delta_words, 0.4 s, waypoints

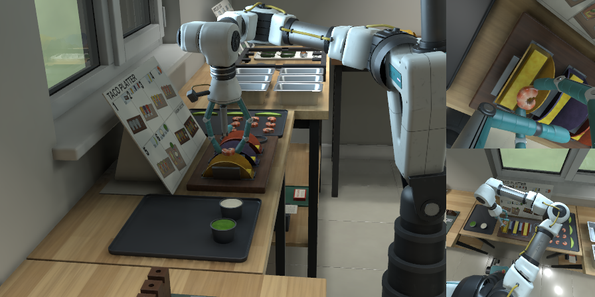R -9 521 1332, 2 99 14, 14 -14 98, 57, tips 0 53 154, 24 12 200, -21 12 200. Camera 614, -2 36 93, 100 4 0

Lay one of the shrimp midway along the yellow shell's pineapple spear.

R left 1 down 5 near 1 tipaway 0 close 3t500500500i497499499m502500500
